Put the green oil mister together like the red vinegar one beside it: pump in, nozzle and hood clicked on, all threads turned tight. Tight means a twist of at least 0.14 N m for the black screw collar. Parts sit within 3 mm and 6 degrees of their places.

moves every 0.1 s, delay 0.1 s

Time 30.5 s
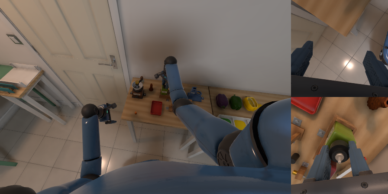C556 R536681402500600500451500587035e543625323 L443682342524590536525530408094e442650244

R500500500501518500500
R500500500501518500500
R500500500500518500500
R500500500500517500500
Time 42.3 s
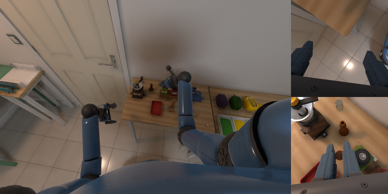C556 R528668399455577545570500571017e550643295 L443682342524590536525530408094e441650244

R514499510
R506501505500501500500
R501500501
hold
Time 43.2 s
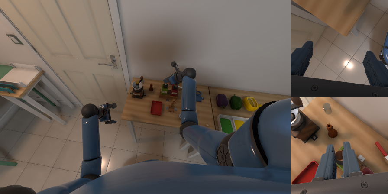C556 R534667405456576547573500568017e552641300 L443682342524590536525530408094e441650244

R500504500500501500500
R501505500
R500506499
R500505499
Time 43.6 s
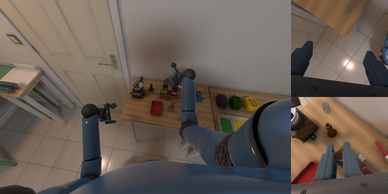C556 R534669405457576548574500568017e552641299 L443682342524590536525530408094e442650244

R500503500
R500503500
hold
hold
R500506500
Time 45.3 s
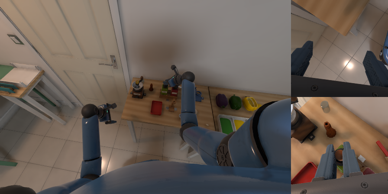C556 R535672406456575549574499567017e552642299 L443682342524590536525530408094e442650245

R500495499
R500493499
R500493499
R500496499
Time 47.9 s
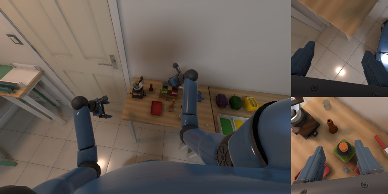C556 R537664398459577549576499565056e552644293 L435676349538588530529519406081e436647258

R516488451499509500500 L469475527495501480500
R517489451498510500500 L473479523496500484500
R516491455498509500500 L479484517498499491500
R514493462499507500500 L486490511500499497500
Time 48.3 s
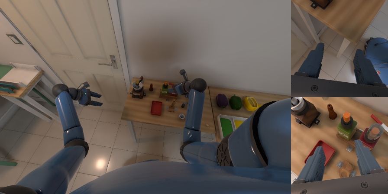C556 R544659377467578553584500554056e551649276 L422666361564574521531501405056e421637278

R510495472 L494495506500499499500
R507497482499502500500
R504499492
R501500498
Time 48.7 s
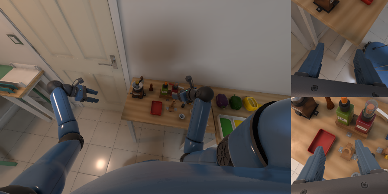C556 R549656365471579554588500548056e549650266 L418663364566572522532499405056e417633283

hold
hold
hold
B503501495
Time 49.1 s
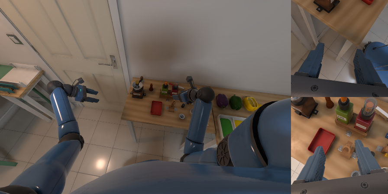C556 R549656364471579554588500547056e549650265 L418664364566572522532500405056e417633282

B509503487
B516504477
B522506469
B527507462
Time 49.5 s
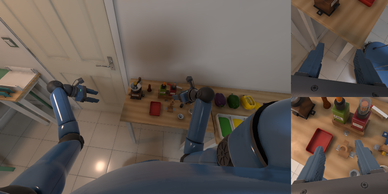C556 R549656365471579554588500547056e549650267 L418663365566572522532500405056e417634284

B531508457
B533508453
B533508452
B533508452
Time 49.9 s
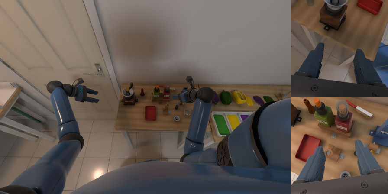C556 R549656364471579554588500547056e550650265 L418664364566572522532500405056e418633282

B531507455
B528507459
B524506464
B519505471
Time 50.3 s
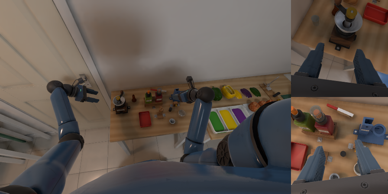C556 R549656364471579554588500548056e550650265 L418664364566572522532499405056e417633282

B513504480
B507502490
hold
hold
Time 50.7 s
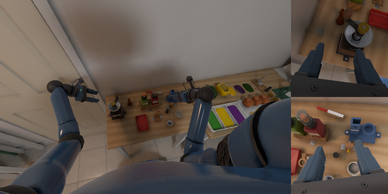C556 R549656364471579554588500548056e550650265 L418664364566572522532499405056e417633281

hold
hold
hold
hold
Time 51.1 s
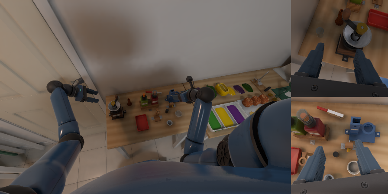C556 R549656364471579554588500548056e549650266 L418663364566572522532500405056e417633283

R500502500 L500502500
R500507499e500507500 L500506499e500507500
R500514499e500516501 L500514499e500515500
R500520500e500521500 L500521500e500521500
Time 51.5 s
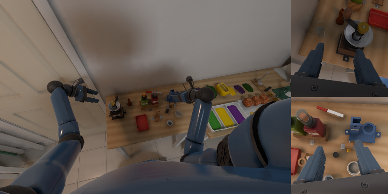C556 R549657364471579554588500548056e549650265 L418664364566572522532500405056e417633282

R500525501e500521498 L500525501e500521500
R500525500e499521498 L500525500e500521499
R500522500e500521499 L500523500e500521499
R500519500e500521500 L500519500e500521500
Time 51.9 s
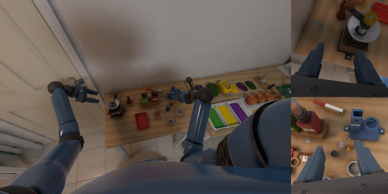C556 R549658364471579554588500548056e549650264 L418665364566572522532500405056e417634282

R500519500e500521501 L500519499e500521500
R501520500e500521500 L500520499e500521500
R500520500e500521500 L500520500e500521500
R500519500e500521501 L500519500e500521500
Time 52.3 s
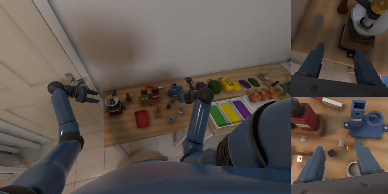C556 R549658364471579554588500547056e549650265 L418665364566572522532500405056e417634282

R500515500e501521503 L500515500e500520501
R500508499e501513503 L500508500e500513501
hold
hold
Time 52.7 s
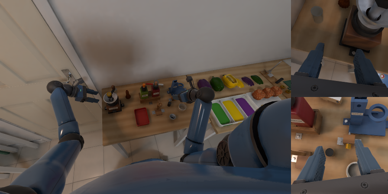C556 R549656364471579554588500547056e549650265 L418664364566572522532499405056e417633282

hold
R500500500
hold
L502501506
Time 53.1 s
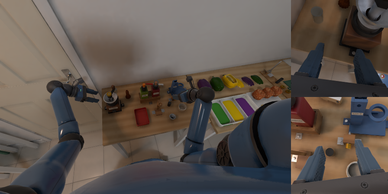C556 R549656364471579554588500547056e549650266 L418663364566572522532500405056e417633282

L506501514500500501500
L511502524499499502500
L517504533499497503500
L523504536499497503500
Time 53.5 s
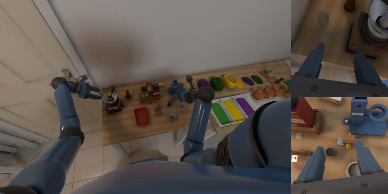C556 R549656364471579554588500547056e550650266 L421664372565573522533499406056e418631287

L529504534499498503500
L533504528500499503500
L536504522500500502500
L531503516500501501500
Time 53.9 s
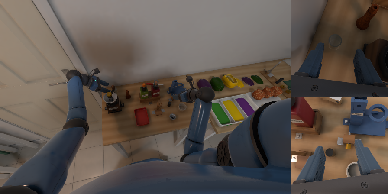C556 R549656364471579554588500547056e549650265 L434666386561576522535499406056e422625296

L523501510501502501500
L514501505500502500500
L505500502500501500500
hold
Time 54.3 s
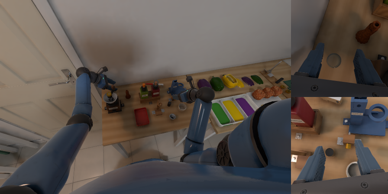C556 R549656364471579554588500547056e549650265 L443667390561577521533500405056e426622300

L500500499
L500500499500500500491
L499504500
L498509502
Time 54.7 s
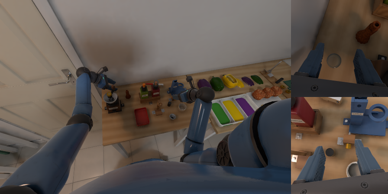C556 R549656364471579554588500547056e549650266 L443667390561577521533500405056e427622300

L498516503
L498522502
L498522501
L499518501
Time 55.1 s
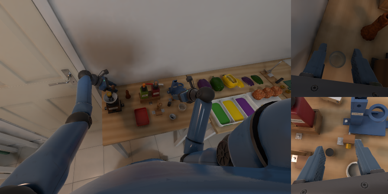C556 R549656364471579554588500547056e549650265 L442675391561577520532500405047e426620302

L500513500
L500508499500500500477
L500503500
L500501500
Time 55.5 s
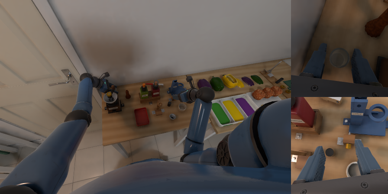C556 R549656364471579554588500547056e549650266 L442680391561577521532500405047e426618303

hold
L500500500
L500500500
hold
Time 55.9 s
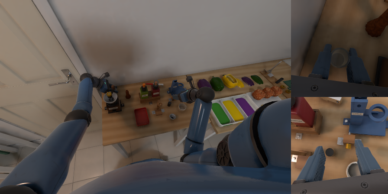C556 R549656364471579554588500547056e549650266 L442681391561577521532500405031e426618304

hold
L500500500500500500490
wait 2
L500491500
L500480500
L502467499
L504457498
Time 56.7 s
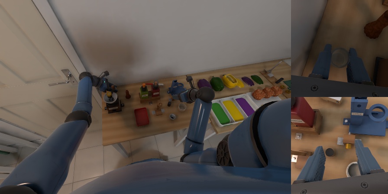C556 R549656364471579554588500547056e549650265 L442677391561577521533500405031e426619302

L506449498500497501500
L510446497499493502500
L517448496497484503500
L523453495497476504500
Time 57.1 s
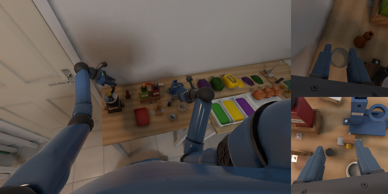C556 R549656364471579554588500548056e549650266 L444655391558578524538500407031e428623300

L531464493499473503500
L538475491500474500500
L546486489502476498500
L552493488504479497500
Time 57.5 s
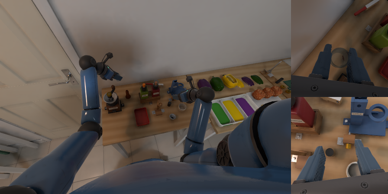C556 R549656364471579554588500547056e549650266 L457639388542581541569500428031e438630293

L555496486503488497500
L555496484502498497500
L550497485501505498500
L544498486500508499500
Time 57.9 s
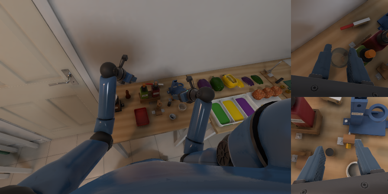C556 R549656364471579554588500547056e549650266 L481637382537577552582500442031e450636285

L533498490500507500500
L522498493500505500500
L511499496
hold
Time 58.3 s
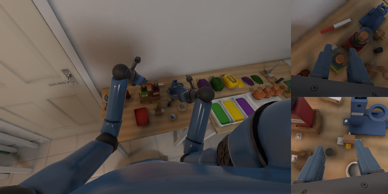C556 R549656364471579554588500547056e549650266 L496636377542577549576500435031e455635284

hold
hold
hold
L500506501
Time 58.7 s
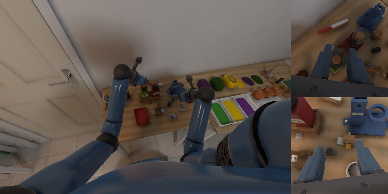C556 R549656364471579554588500547056e549650266 L497636377542577548576500435031e455635284

L500513501
L499516500
L499515500
L500513500
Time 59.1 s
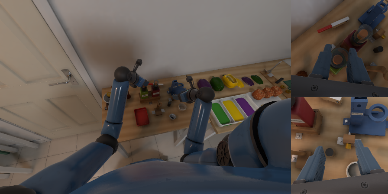C556 R549656364471579554588500547056e549650265 L497640377542577548576500435031e455637282

L500510499
L500505499
hold
hold
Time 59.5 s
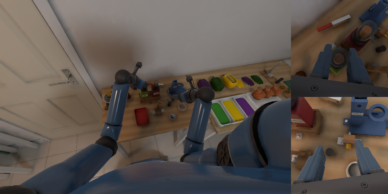C556 R549656364471579554588500547056e549650266 L497644377542576549576500435031e454638281

hold
L500501500
L500499500
L500498500
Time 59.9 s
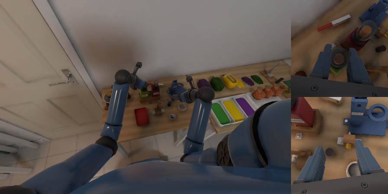C556 R549656364471579554588500547056e549650266 L497644377542577549576500435031e454638281

hold
L500499499
L500502499
L499503500
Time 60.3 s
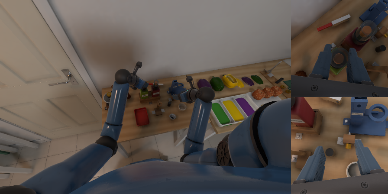C556 R549656364471579554588500547056e549650266 L497643377542577548576500435031e454638281

L499504500
hold
hold
hold
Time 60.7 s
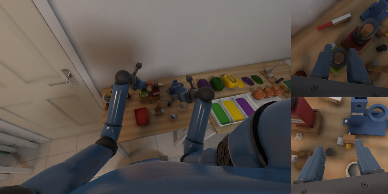C556 R549656364471579554588500547056e549650266 L496645377542577548576500435031e454638280

hold
hold
L501499500
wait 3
L500503499
L500506499
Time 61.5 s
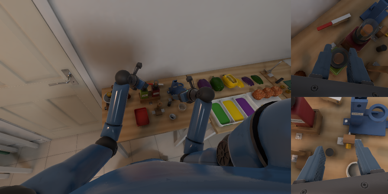C556 R549656364471579554588500547056e549650266 L497645377542577548576500435031e454638280

L500509499
L500512500
L500516500
L500519500
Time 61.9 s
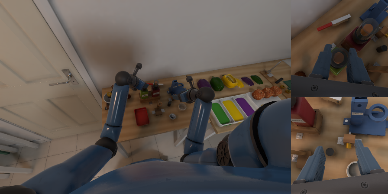C556 R549656364471579554588500547056e549650266 L497645378543576550576500435031e454638280

L500522500
L500525500
hold
L500524500
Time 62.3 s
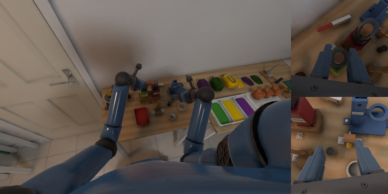C556 R549656365471579554588500547056e549650267 L497646378543575551576501435031e454639281

L500517500
L500509500
L500504500
R500500501 L500499499
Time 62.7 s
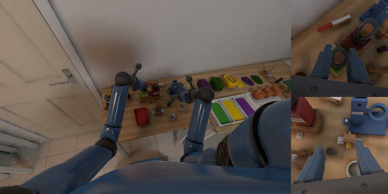C556 R549656364471579554588500547056e549650266 L496645377543575550576500435031e454639280

L500497499
L500496499
L500496499
hold
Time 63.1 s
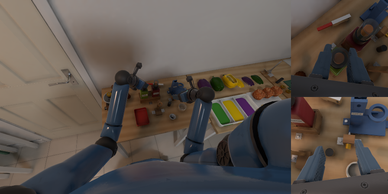C556 R549656364471579554588500547056e549650265 L497645377542576549576500434031e454638280

hold
hold
L500501499
L500503499499500500525
hold
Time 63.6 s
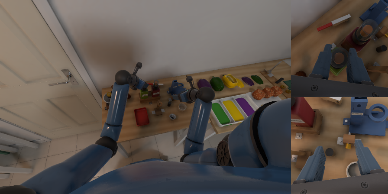C556 R549656364471579554588500547056e549650265 L497645377542576549576500435031e454638280

L499502499
hold
L500500499500500500500
hold
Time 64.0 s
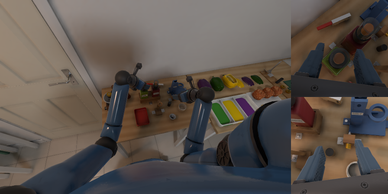C556 R549656364471579554588500547056e549650265 L496645377542577548576500434056e454638280

L500500500
hold
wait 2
L500492500
L500483498
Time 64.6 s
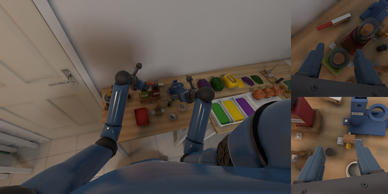C556 R549656364471579554588500547056e549650265 L497645377542577548575500434056e454638280

L498477493
L494475485
L490476474
L487481465
